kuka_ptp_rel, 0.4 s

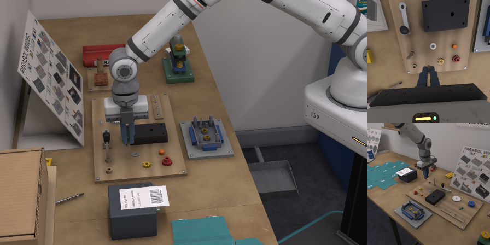R joints 27 53 81 0 47 -89, 626 -288 90, -1 0 -100, -88 47 1, 7. Torso joints 525. Base. Camera 1316 889 1020, -50 -67 -54, -80 60 0

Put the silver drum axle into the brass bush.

PTP_REL {A1 3.41, A2 -10.00, A3 20.38, A4 -0.04, A5 -10.64, A6 -3.38}
GRIP(4.4)
